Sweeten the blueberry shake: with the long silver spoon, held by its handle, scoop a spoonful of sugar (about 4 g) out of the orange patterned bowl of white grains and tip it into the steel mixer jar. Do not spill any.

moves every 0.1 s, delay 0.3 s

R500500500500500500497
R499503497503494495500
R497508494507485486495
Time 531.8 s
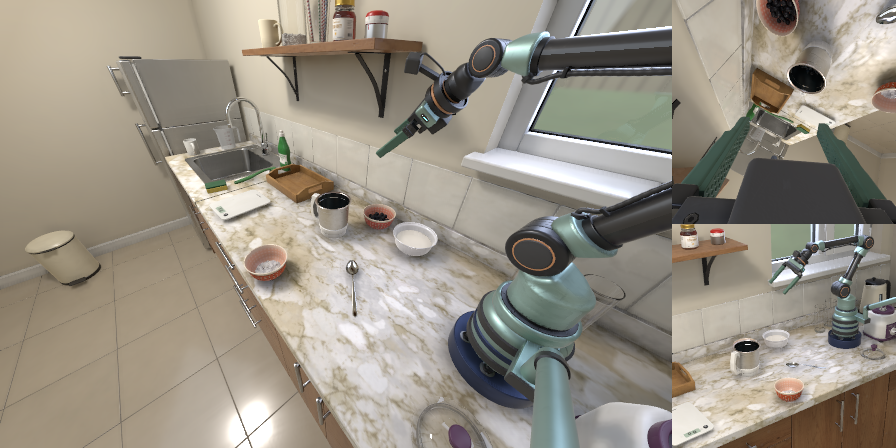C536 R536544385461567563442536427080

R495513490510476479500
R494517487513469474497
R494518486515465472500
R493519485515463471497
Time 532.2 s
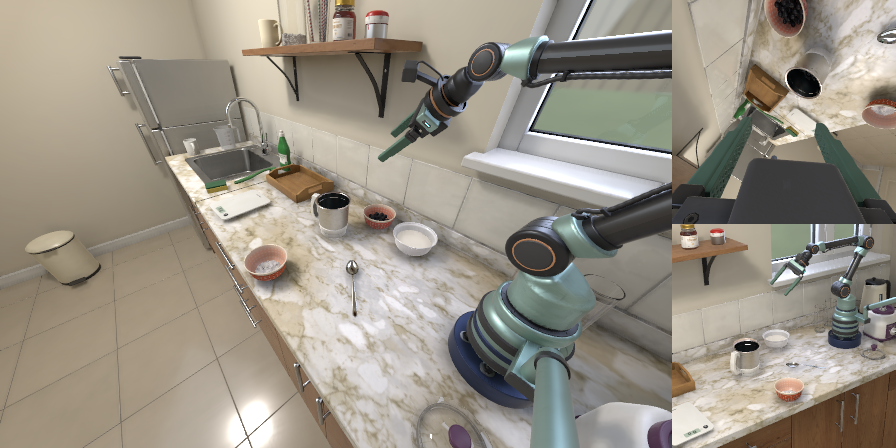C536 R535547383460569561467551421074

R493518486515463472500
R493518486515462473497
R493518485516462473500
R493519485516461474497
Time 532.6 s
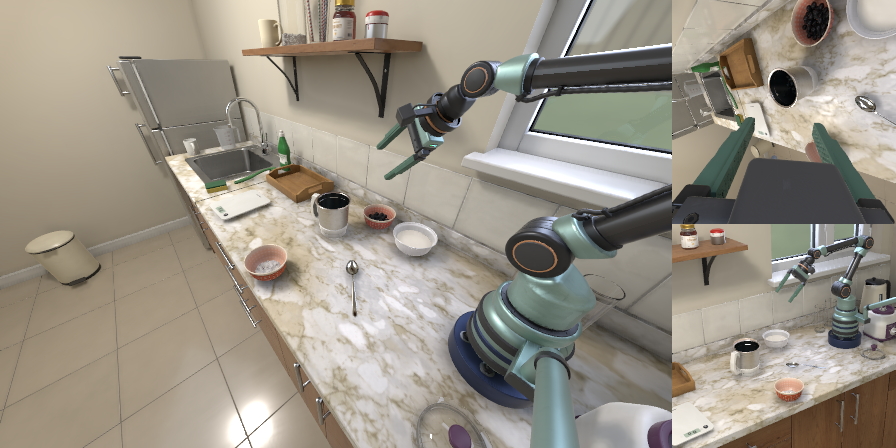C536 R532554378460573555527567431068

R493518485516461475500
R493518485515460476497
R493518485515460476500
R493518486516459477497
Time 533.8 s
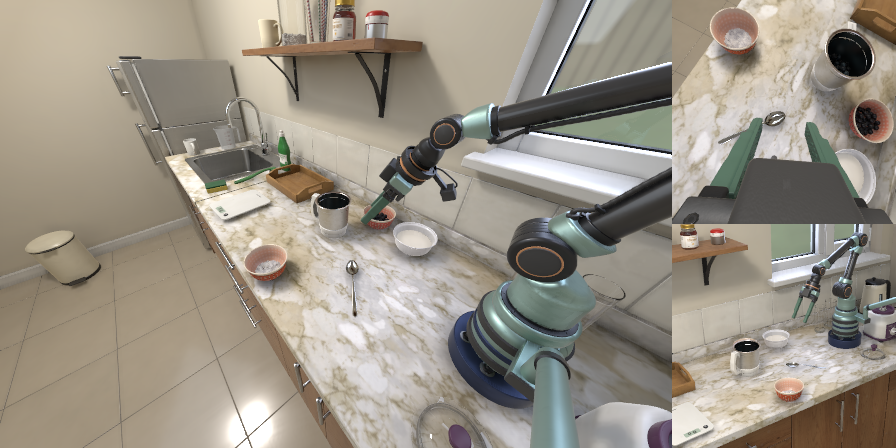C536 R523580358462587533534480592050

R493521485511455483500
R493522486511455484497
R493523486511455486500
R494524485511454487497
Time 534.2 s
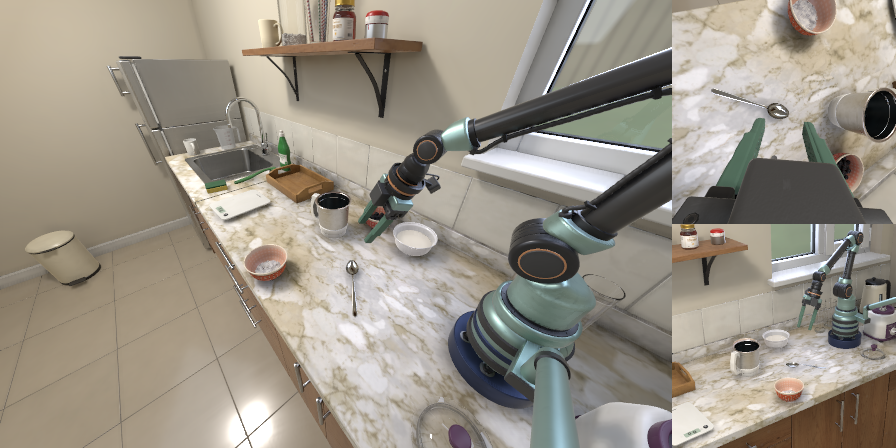C536 R521589352468592524463464586044

R494527486509454487500
R493531487506456486497
R494535489501466485500
R497539493495480484497
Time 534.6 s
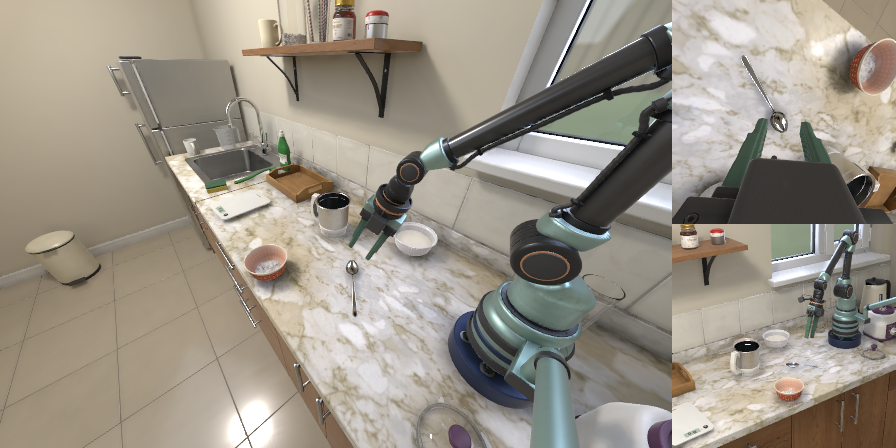C536 R518598347472594518416467542038

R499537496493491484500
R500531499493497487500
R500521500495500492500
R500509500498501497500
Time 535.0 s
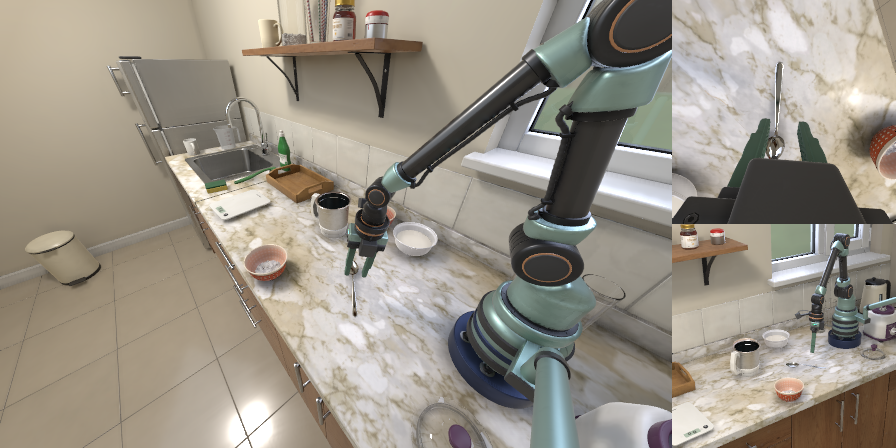C536 R516614343490599506401489502032

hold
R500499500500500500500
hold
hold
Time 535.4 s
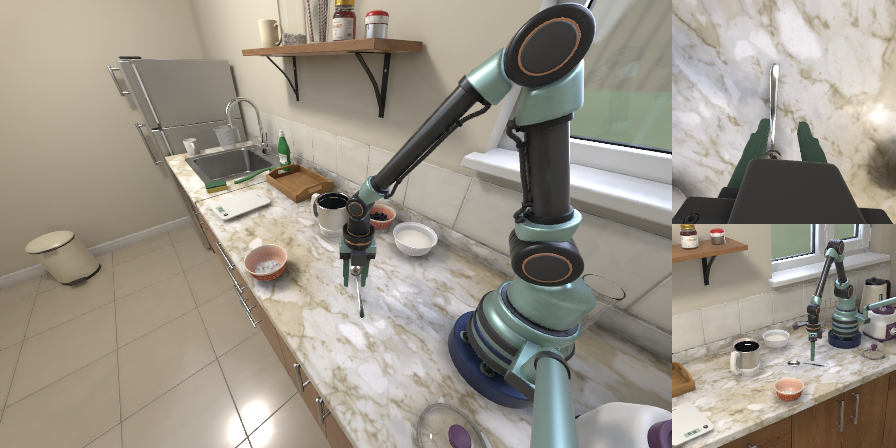C536 R516622343500600500400500501032

R503500499
R514500496499499499500
R526500493499499498500
R533500492498499497500
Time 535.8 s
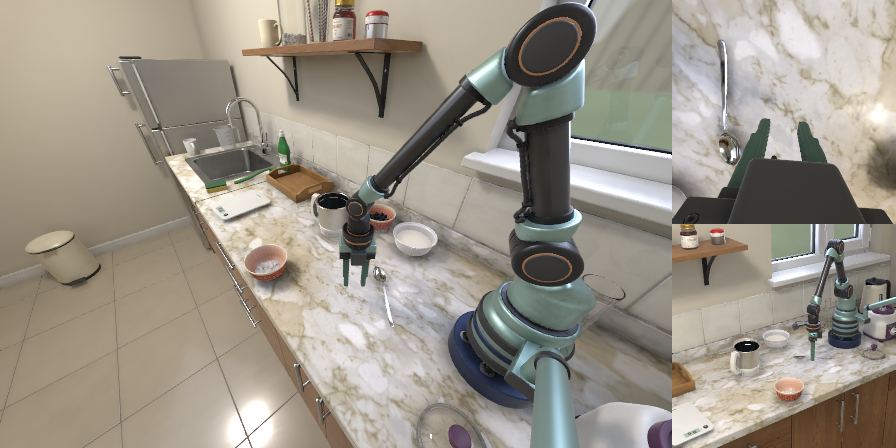C536 R517621343500600500400500501032

R535500491498498497500
R532500491498499497500
R526500493
R515500496499500499500
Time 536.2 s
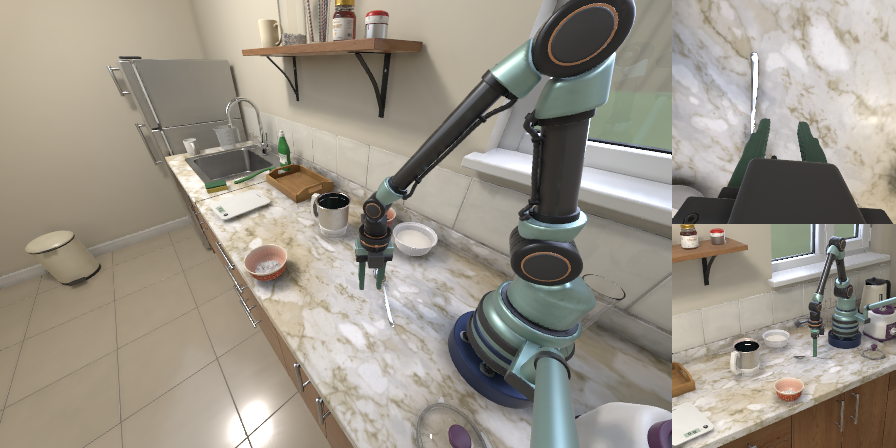C536 R528621340503600498400503500032

R504500498
hold
hold
R501500497499500498500
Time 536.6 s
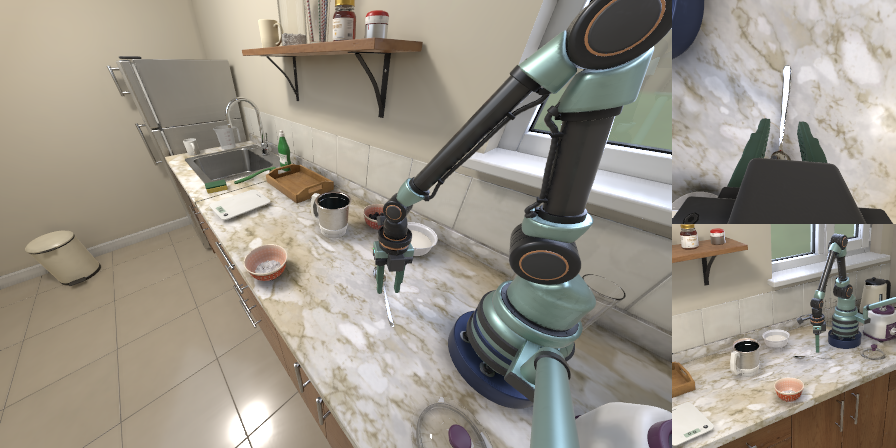C536 R537621337505600496400505499032

R503500495498499497500
R502499497
hold
R500500500
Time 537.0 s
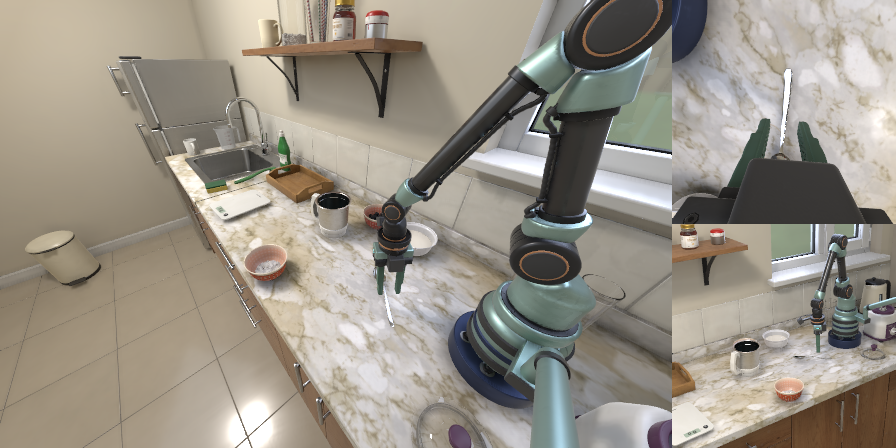C536 R538621336508600495400508498032

hold
R500502501500500500497
R500508503500500501497
R501515504501500501500
R501520504501500502500
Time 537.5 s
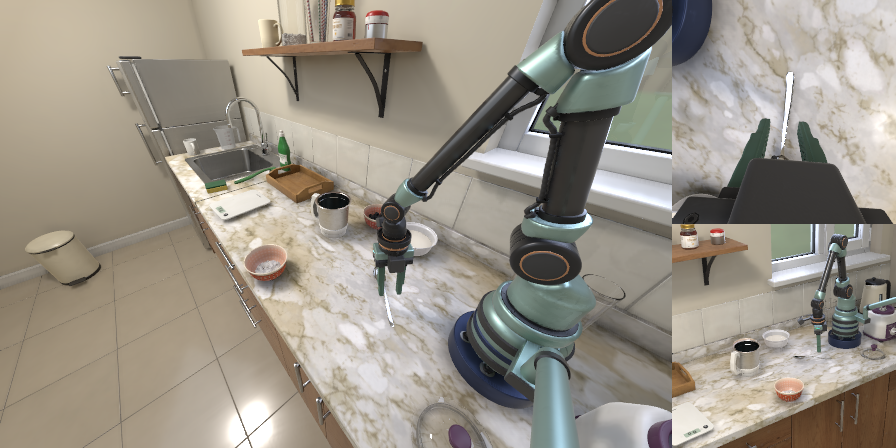C536 R538621336508600494400508498032

R501521503
R500517502501500501500
R500514501501500502496
R500510500502500502500
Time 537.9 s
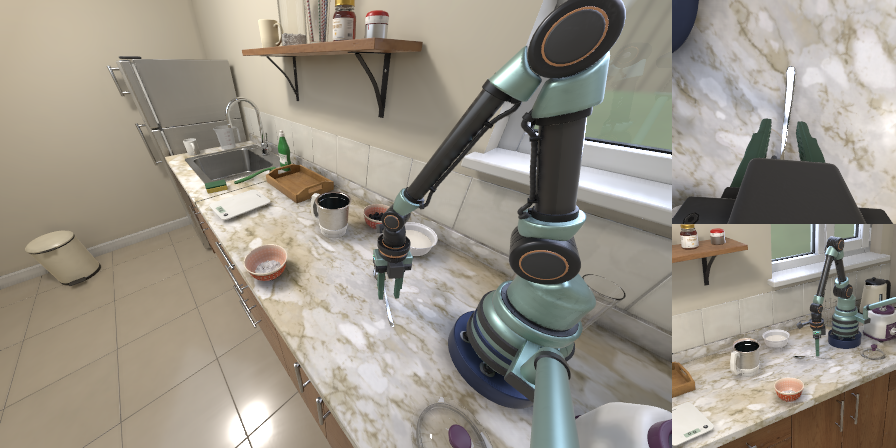C536 R539629337506600495400506498029

R500506499502500502500
hold
hold
R500501500500500500475
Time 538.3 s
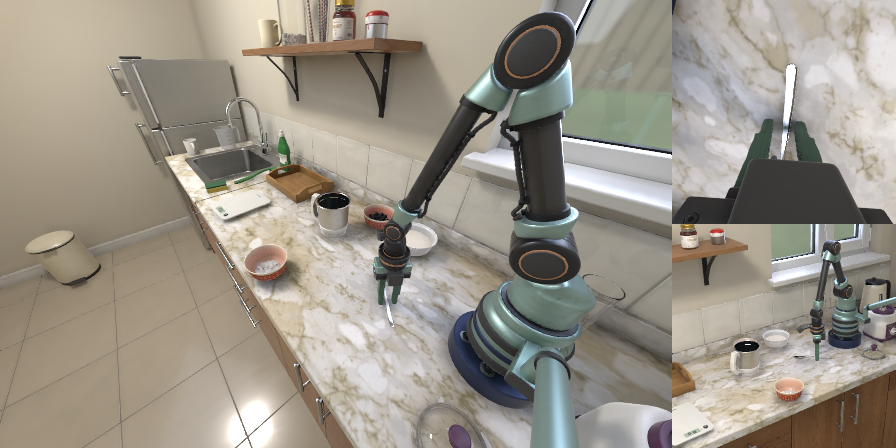C536 R538634338504600497400504498025

hold
R501501500
hold
hold
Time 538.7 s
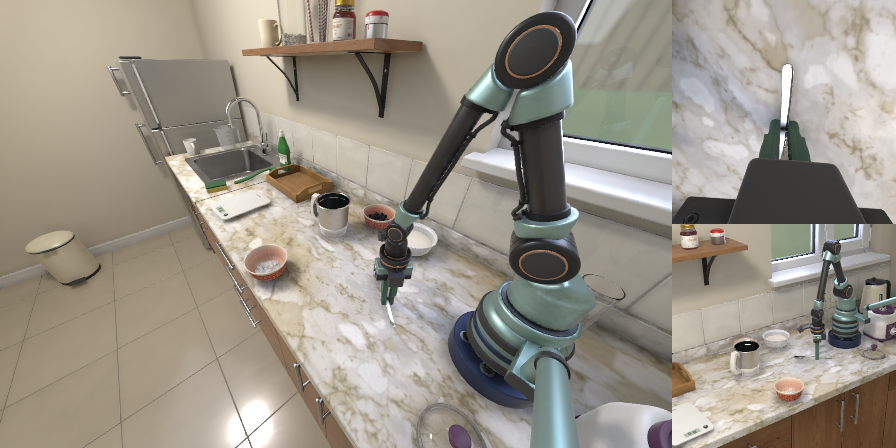C536 R538634338503600498400503498008

hold
R501489499498500498500
R499476499498500496500
R490467500500504500500
R480464501504509505500
R463471502506516510500
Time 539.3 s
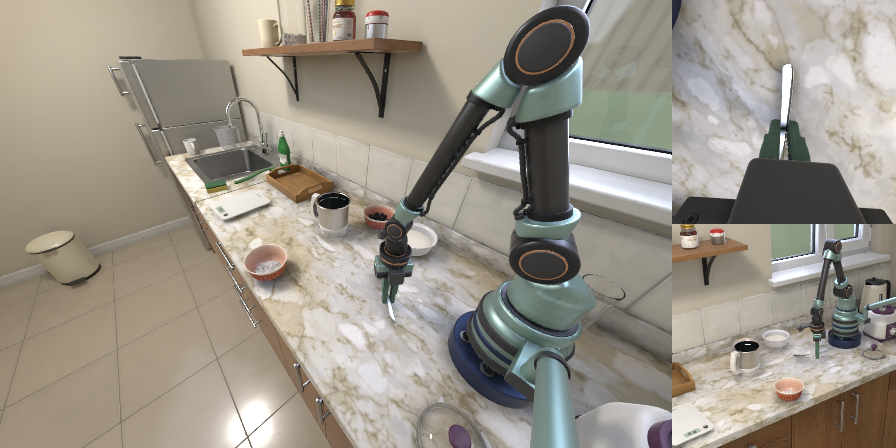C536 R538629338505600496400505498008

R449481504506523515500
R442485506505527517500
R440485508502529517500
R441483510499530518500
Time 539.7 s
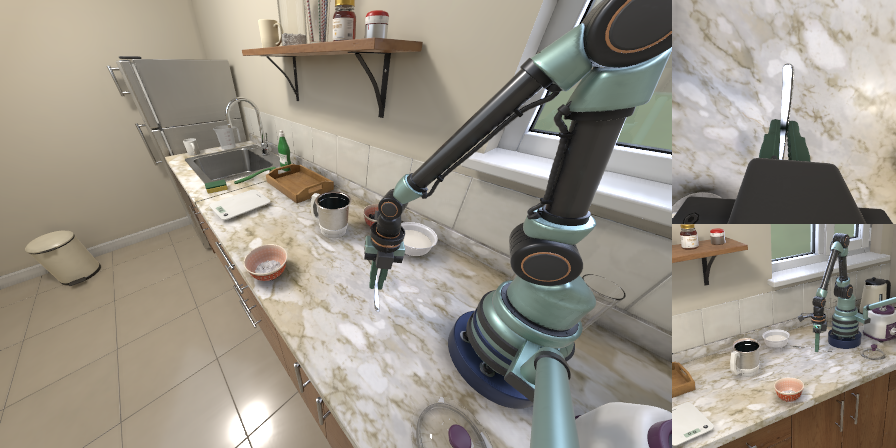C536 R523617339492600505403491522008

R444482512497531518500
R445481515495531519500
R448480518493531520500
R452479521491532520500
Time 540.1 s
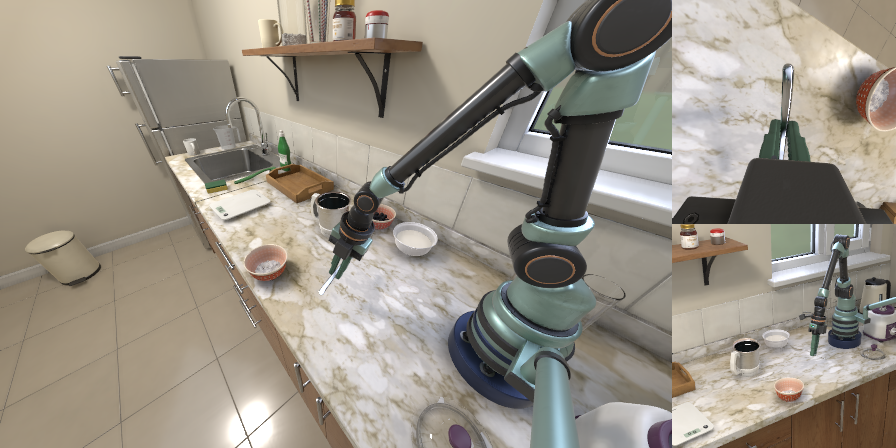C536 R498609344470594514428468561008

R455478523490532521500
R459478526488532523500
R464479528486532523500
R470481529485531524500
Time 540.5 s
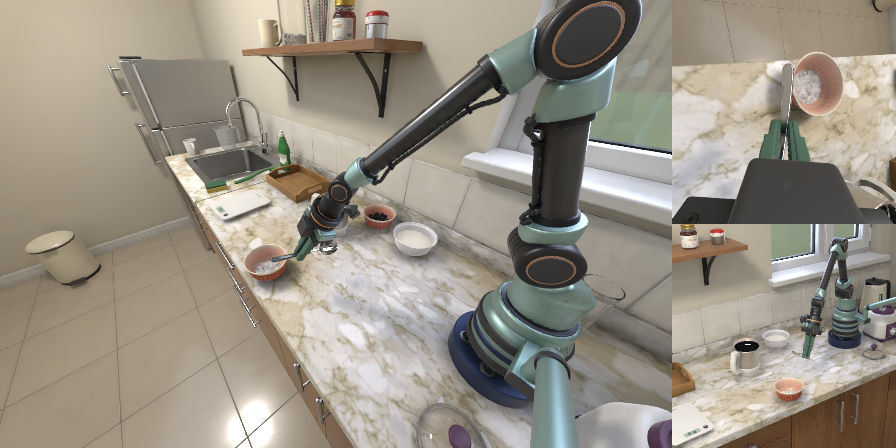C536 R476600354451585522477463590008

R474484529484530526500
R479490528482529526500
R483494528481527527500
R486502526480525528500
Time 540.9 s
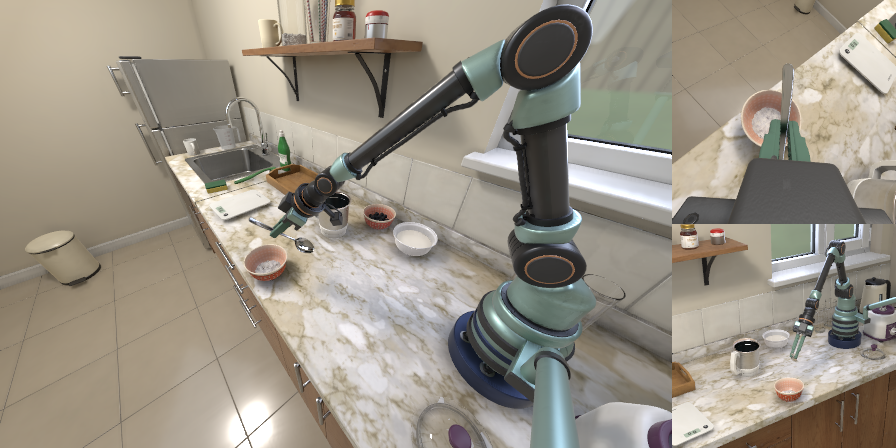C536 R462592366435569533532485594008

R489509524479523528500
R491514522480520527500
R493517518482516525500
R494518514484513522500
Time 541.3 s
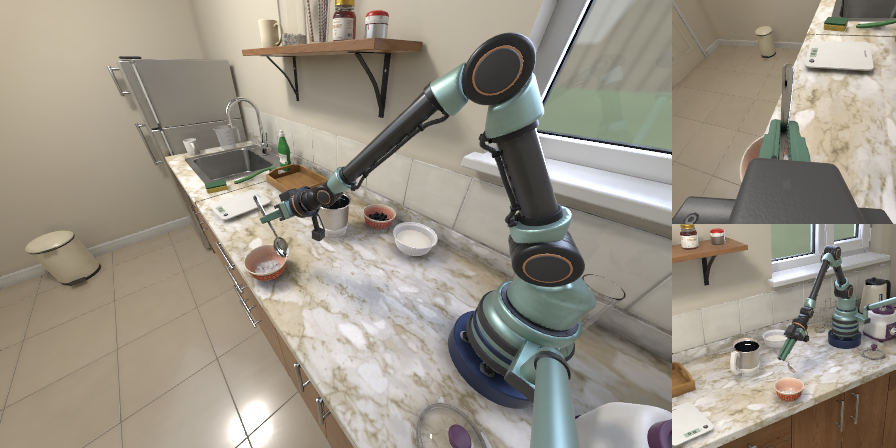C536 R455593378425550543562532572008

R495515510487509518500
R497509505493505510500
hold
R500500500
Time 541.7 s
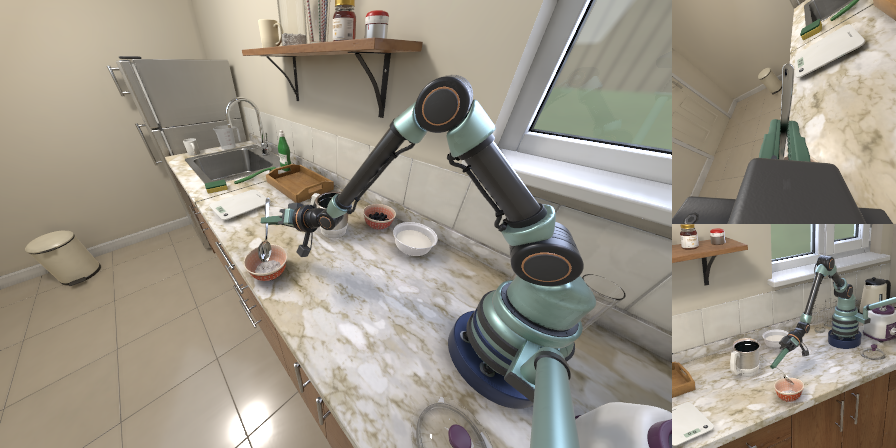C536 R452600384420534549557567547008

hold
R499502500501500501500
R497509506509499504500
R495516511518498507500
R497519508517499509500
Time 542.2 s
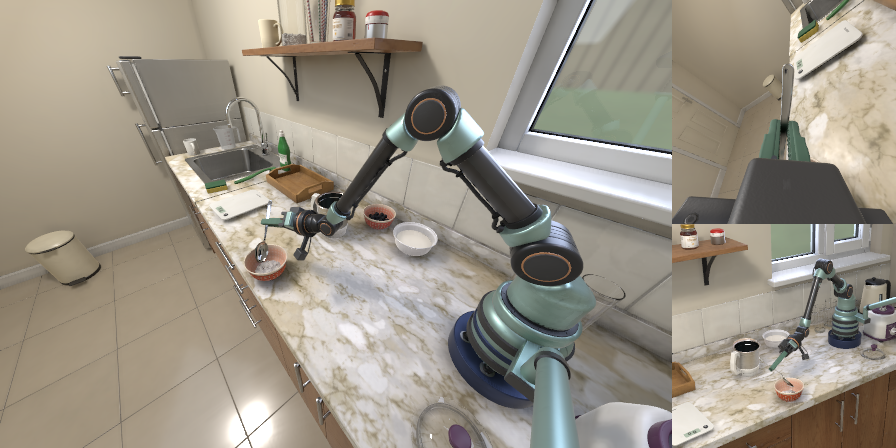C536 R452601385419533549556569546008

R502519502510500509500
R508515498501501509500
R513511496494501507500
R516508496493502504500
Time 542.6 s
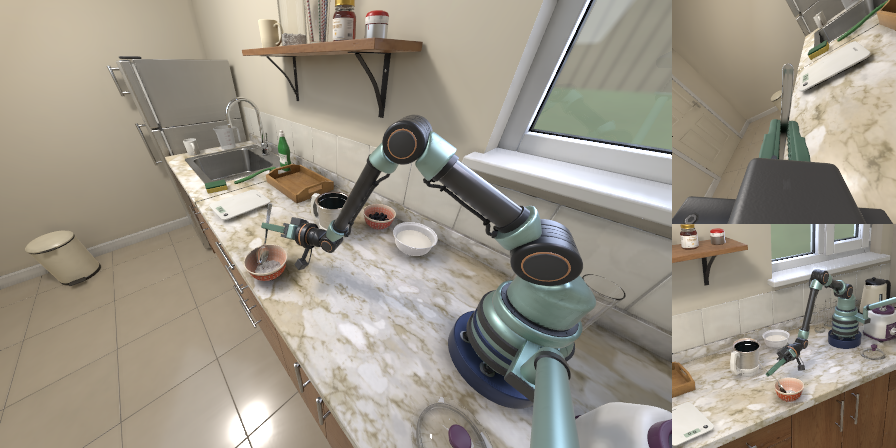C536 R450608388416513552548563561008

R517506496495501502500
R515501495500501499500
R514498494504500496500
R512497492505499495500
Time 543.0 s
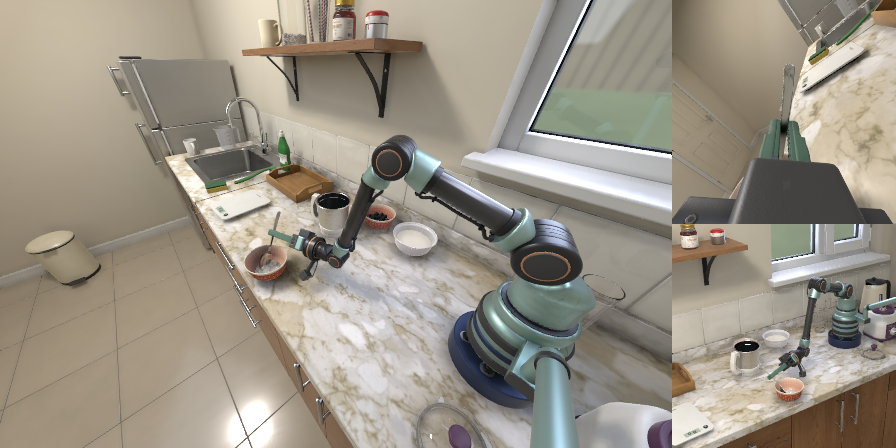C536 R456612386416508554542572556008

R509498490502499495500
R506502493494500496500
R505505497486502497500
R502506501481503495500
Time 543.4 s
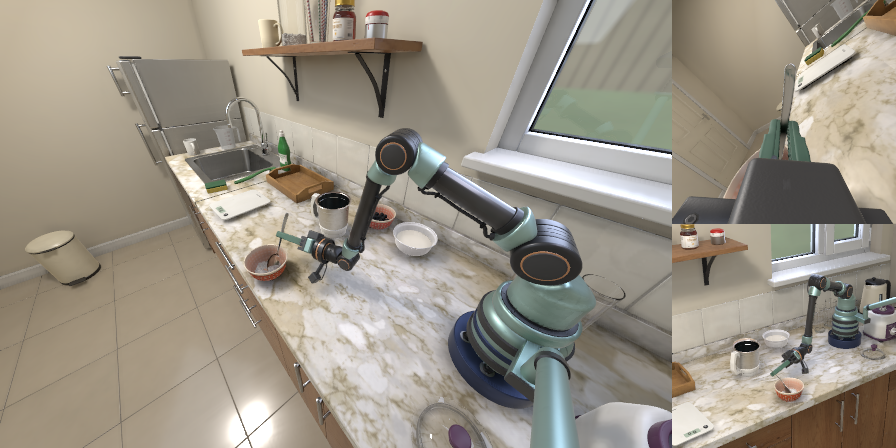C536 R462611383416510554546567558008

R500507503478504491500
R499508503476505488500
R498508503475507486500
R497508503476506482500
